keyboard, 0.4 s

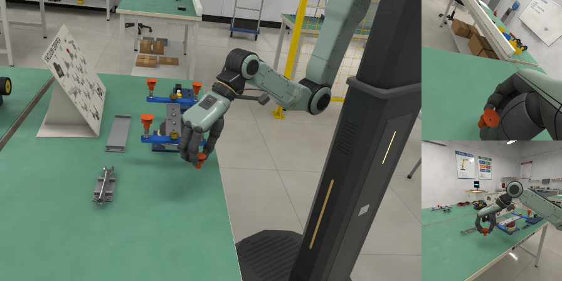R 27 503 822, -6 100 -4, -70 -7 -71, 21, tips 20 37 148, 30 77 149, 8 76 149, -14 51 67. Base. Camera 1432, 6 48 87, 99 -11 0

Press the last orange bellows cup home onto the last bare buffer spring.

> d4 r39 w85 e10 j1 x15
